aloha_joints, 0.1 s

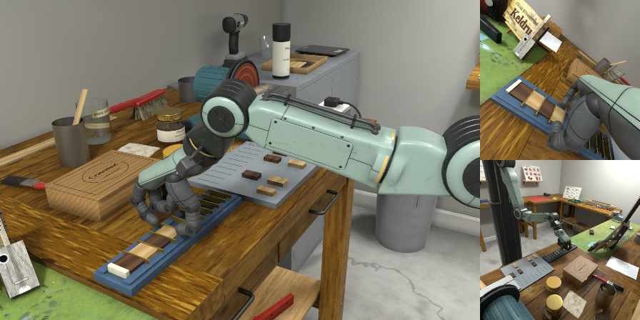R joints -17 12 92 -8 -69 15, 641 166 29, -2 2 -100, 100 5 -2, 25, tips 23 26 129, 22 87 130, 8 53 83, -13 49 73. Torso joints 770. Base. Camera 151 649 463, 52 -75 -41, -83 -56 -2
[-0.296, 0.214, 1.603, -0.134, -1.202, 0.263, 0.22, 0.023, 0.026, 0.129, 0.022, 0.087, 0.130, 0.008, 0.053, 0.083, -0.013, 0.049, 0.073, 0.770, 0.000, 0.000, 0.000]

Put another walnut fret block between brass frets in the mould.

[-0.270, 0.213, 1.640, -0.116, -1.234, 0.231, 0.22, 0.023, 0.025, 0.129, 0.022, 0.087, 0.130, 0.008, 0.052, 0.089, -0.013, 0.049, 0.079, 0.770, 0.000, 0.000, 0.000]
